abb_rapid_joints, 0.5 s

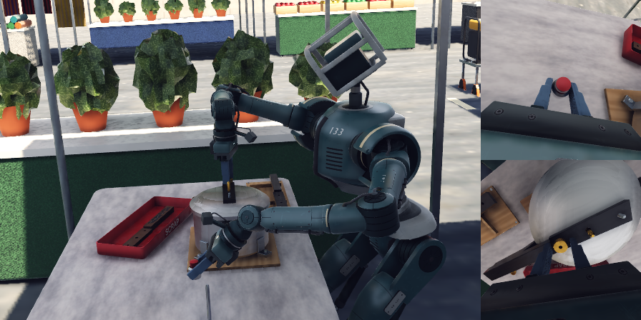R joints 109 31 -91 105 -72 94 -75, 407 -88 201, -1 -1 -100, 51 86 -1, 34. L joints 80 57 -91 102 -123 39 36, 597 220 80, 68 -30 -67, -40 -92 0, 31. Torso joints 259. Base. Camera 887 1583 793, -28 -91 -30, -95 31 -5
T_ROB_R: MoveAbsJ [108.6,30.7,-91.0,105.0,-71.8,94.4,-74.8], vmax, fine, tool0;
T_ROB_R: g_MoveTo 34.4;
T_ROB_L: MoveAbsJ [80.4,57.2,-91.1,101.9,-122.7,38.9,35.6], vmax, fine, tool0;
T_ROB_L: g_MoveTo 31.3;
Set_torso [259.1];
Set_base [0.0,0.0,0.0];

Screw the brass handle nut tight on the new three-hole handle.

T_ROB_R: MoveAbsJ [105.7,30.7,-87.5,105.1,-73.7,97.0,-114.6], vmax, fine, tool0;
T_ROB_L: MoveAbsJ [80.4,57.3,-91.1,102.0,-122.8,39.0,35.7], vmax, fine, tool0;
T_ROB_L: g_MoveTo 0.1;
